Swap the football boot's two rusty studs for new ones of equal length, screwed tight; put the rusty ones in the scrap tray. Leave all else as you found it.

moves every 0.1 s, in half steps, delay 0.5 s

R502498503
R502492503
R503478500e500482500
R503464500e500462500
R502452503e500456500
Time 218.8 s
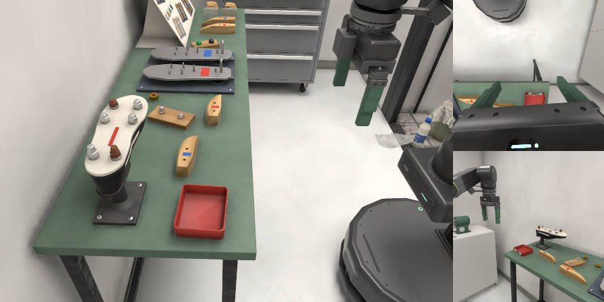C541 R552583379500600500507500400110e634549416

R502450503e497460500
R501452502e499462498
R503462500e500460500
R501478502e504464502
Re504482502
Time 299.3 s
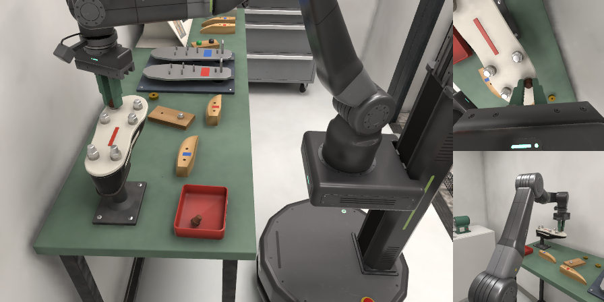C541 R439611416499600500404499529015e530539427

R503498500500392500500
R504498502500392500500
R504498502500394500500
R504498502500394500500
R504498502500392500500
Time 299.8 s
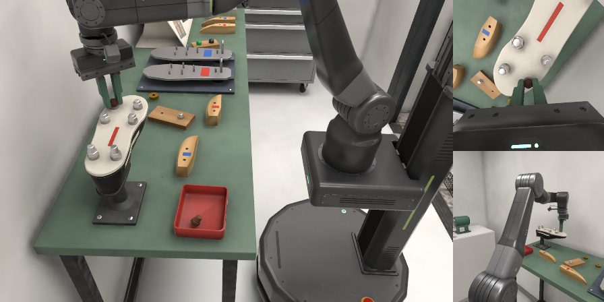C541 R439611416500600500419500442015e530539427

R504498502500392500500
R504498502500394500500
R504498502500394500500
R504498502500392500500
R504498502501392502500
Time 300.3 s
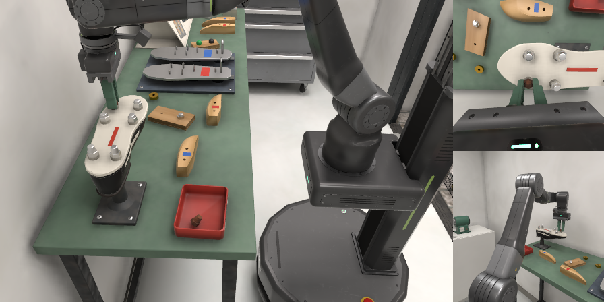C541 R439611416500600500508500400015e530539427

R504498502501394502500
R504498502500394500500
R504498502500392500500
R504498502501392502500
R504498502501394502500
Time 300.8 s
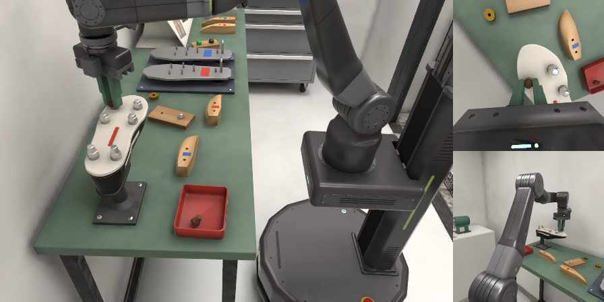C541 R439611416500600499589500455015e530539427

R504498502500394500500
R504498502500392500500
R504498502500392500500
R504498502500400500511
R504498502500440500500
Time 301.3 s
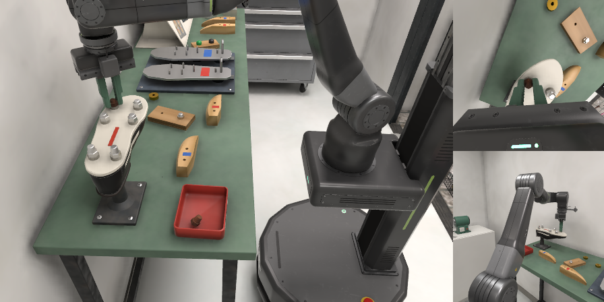C541 R439611416500600500579500562015e530539427

R504498502500480500500
hold
hold
R501498502
R500498500500508500500
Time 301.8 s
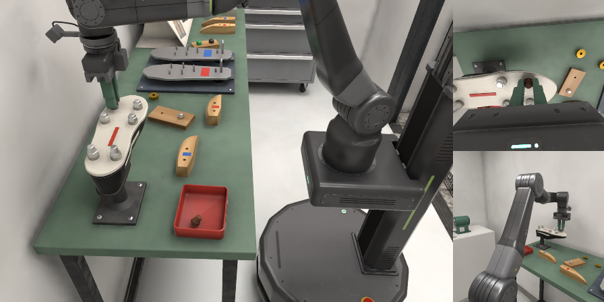C541 R439611416500600500495500600015e530539427

R501498502500548500500
R501498502500592500500
R501498502500610500500
R503500500500614500500
R503500500500614500500
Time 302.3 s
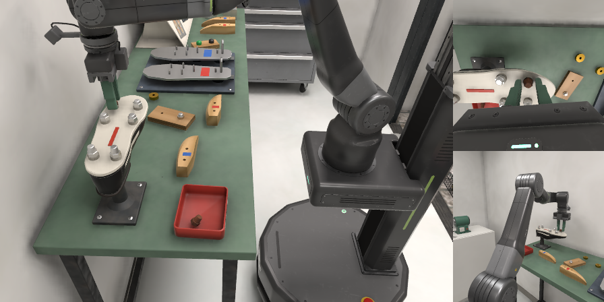C541 R439611416500600500491500600026e530539427

R503498500500614500500
R501498502500614500500
R501498502500614500500
R501498502500614500500
R503498500500614500500
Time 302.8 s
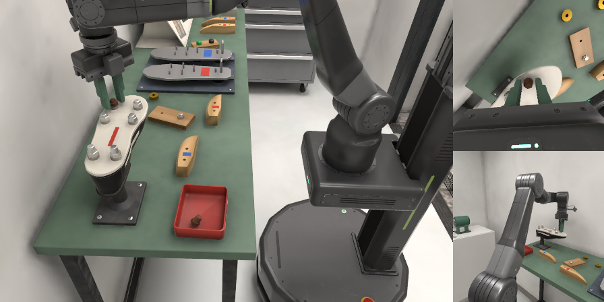C541 R439611416500600500573500568026e530539427

R503498500500614500500
R503498500500614500500
R501498502500614500500
R501498502500614500500
R503500500500614500500
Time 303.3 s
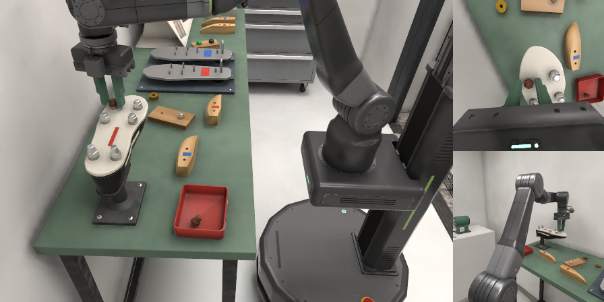C541 R439611416500600500594500466026e530539427

R503500500498614501500
R503498500498612501500
R502496503500612500500
R501498502500614500500
R503500500500614500500
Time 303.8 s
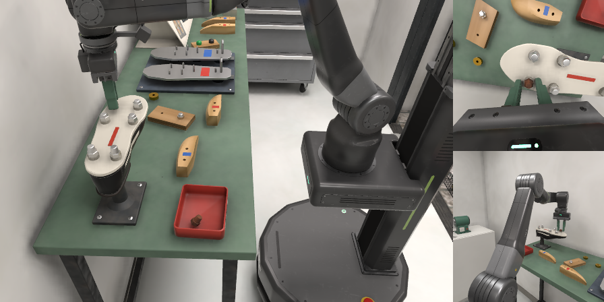C541 R439610416500600500524500403026e530539427

R503498500500614500500
R501498502498614501500
R501498502498614501500
R503498500500606500473
R503498500500566500500
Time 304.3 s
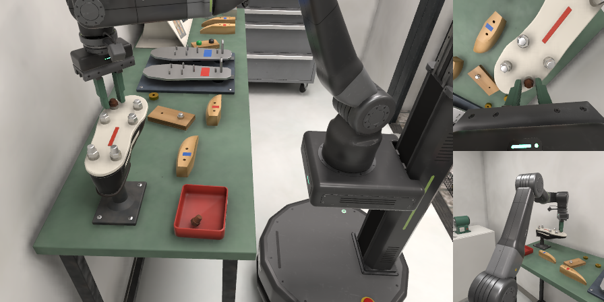C541 R439611417500600500425500433026e530539427

hold
hold
R501498502500500500500
hold
hold
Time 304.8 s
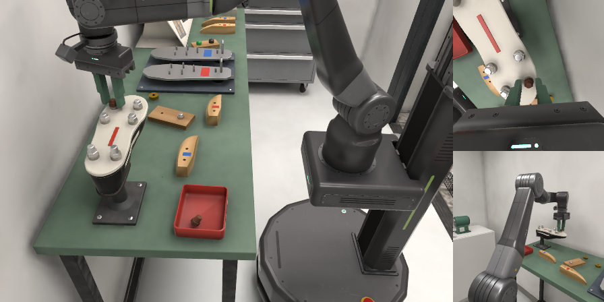C541 R439611416500600500408500539026e530539427

hold
R503498500500452500500
R503498500500404500500
R503498500500388500500
R503498500500386500500
R503498500500386500500
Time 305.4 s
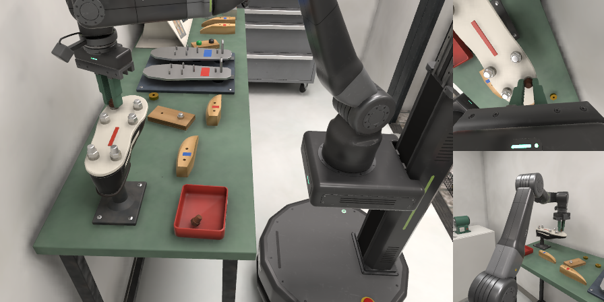C541 R439611416500600500409500542015e530539427

R503498500500386500500
R503498500500386500500
R504498502500386500500
R504498502500386500500
R504498502500386500500
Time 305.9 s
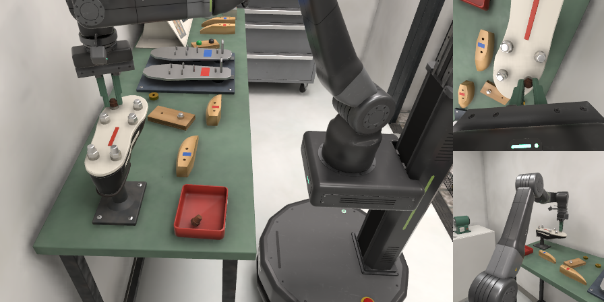C541 R438611416500600500411500455015e530539427

R504498502502386499500
R504498502502386499500
R504498502500386500500
R504498502500386500500
R504498502500386500500
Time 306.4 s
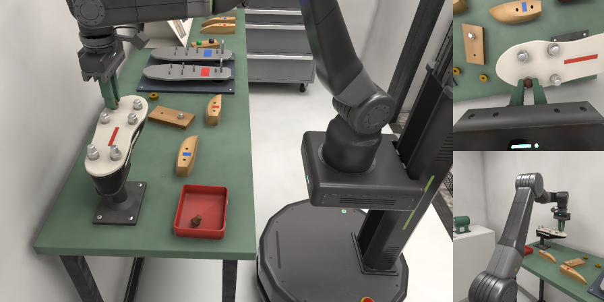C541 R438610416499600500499500400015e530539427

R504498502501386502500
R504498502501386502500
R502498503500386500500
R502498503500386500500
R502498503501386502500
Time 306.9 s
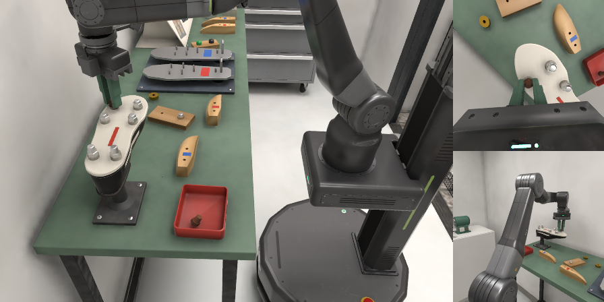C541 R438610416500600499588500453015e530539427

R502498503501386502500
R502498503500386500500
R502498503500386500500
R501498502500394500511
R501498502500436500500
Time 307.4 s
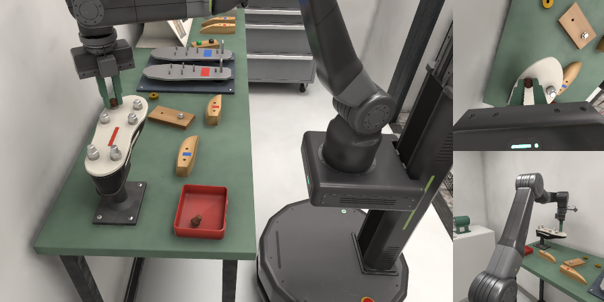C541 R439610416500600500582500557015e530539427

R501498502498478501500
hold
hold
hold
R503498500500508500500
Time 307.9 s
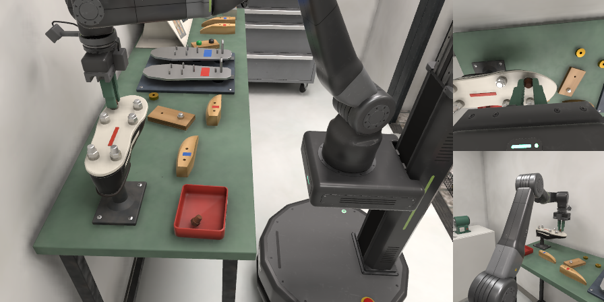C541 R439610416501600500495500600015e530539427

R503498500500548500500
R503498500500592500500
R503498500500610500500
R501498502500614500500
R501498502500614500500
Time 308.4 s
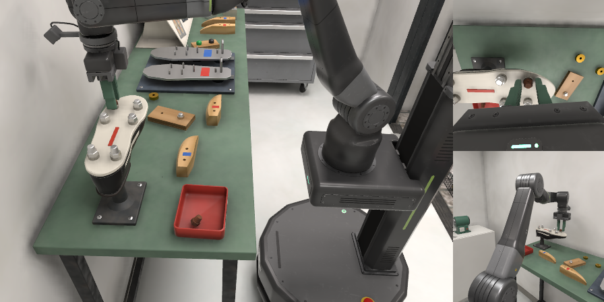C541 R439610416500600499492501600026e530539428

R501500502500614500500
R503500500500614500500
R503498500500614500500
R503496500500614500500
R501498502500614500500
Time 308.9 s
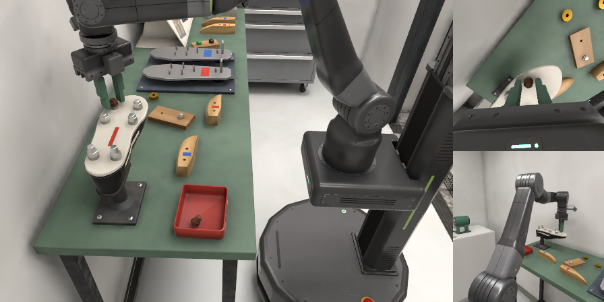C541 R439610416500600500573500568026e530539427

R501498502499614498500
R503498500499614498500
R504498502500614500500
R503500500500614500500
R501500502500614500500
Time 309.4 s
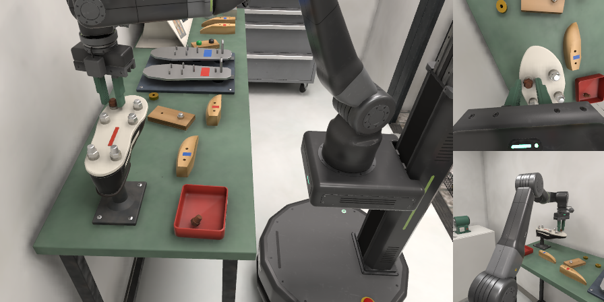C541 R439610416500600500594500466026e530539427

R501498502500614500500
R503498500500614500500
R503498500500612500500
R501498502498612501500
R501498502498614501500
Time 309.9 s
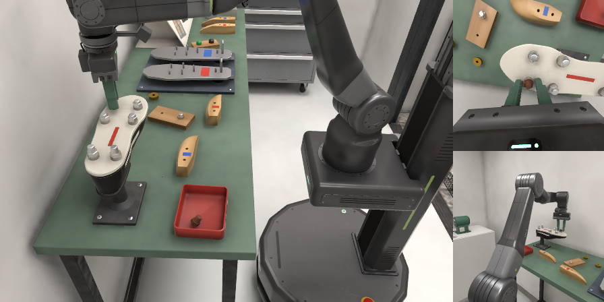C541 R439610416500600500524500403026e530539427

R503498500500614500500
R503498500500614500500
R501498502500614500500
R501498502500606500473
R503500500500566500500
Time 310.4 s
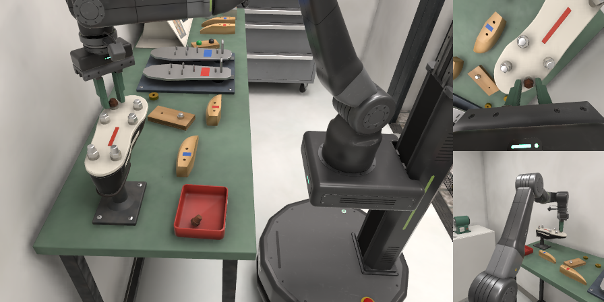C541 R439610416500600500419500442026e530539427

hold
hold
R503498500500500500500
hold
hold
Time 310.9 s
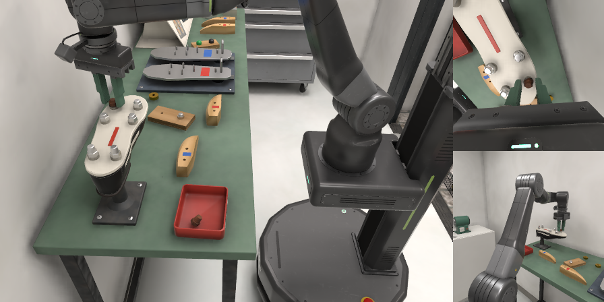C541 R439610416500600500408500539026e530539427

hold
R503498500500452500500
R503498500500404500500
R503498500500388500500
R503498500500386500500
R503498500500386500500
R503498500500386500500
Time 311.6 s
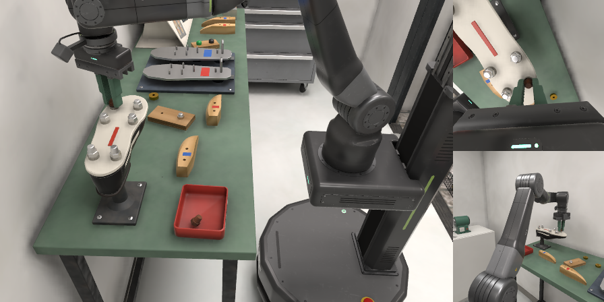C541 R439610416500600500409500542015e530539427

R503498500500386500500
R504498502500386500500
R504498502500386500500
R504498502500386500500
R504498502500386500500
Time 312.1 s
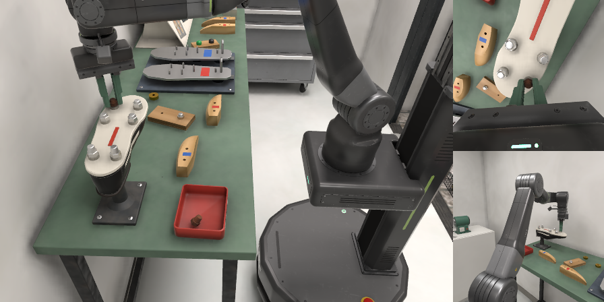C541 R439610416500600500416500446015e530539427

R504498502502386499500
R504498502502386499500
R504498502500386500500
R504498502500386500500
R504498502500386500500
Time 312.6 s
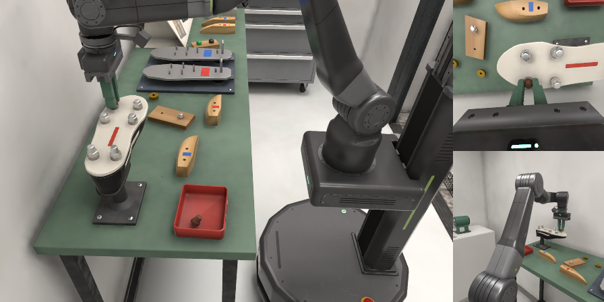C541 R438610416499600500499500400015e530539427

R504498502500386500500
R504498502501386502500
R504498502501386502500
R502498503500386500500
R502498503500386500500
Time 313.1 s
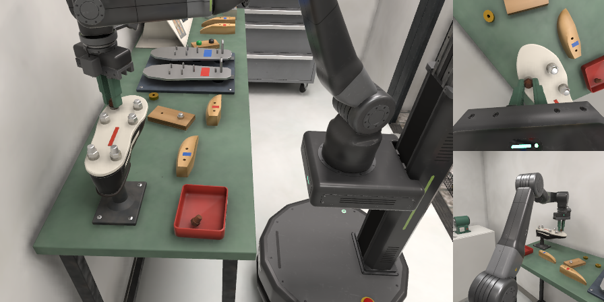C541 R439610416500600499593500463015e530539427

R502498503501386502500
R502498503501386502500
R503498500500394500511
R503498500500436500500
R503498500500478500500
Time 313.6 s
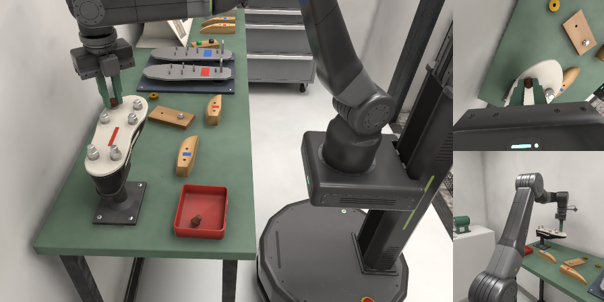C541 R439610416500600500576500565015e530539427

hold
R501498502500508500500
R501498502498550501500
R501498502498592501500
R502498503500610500500
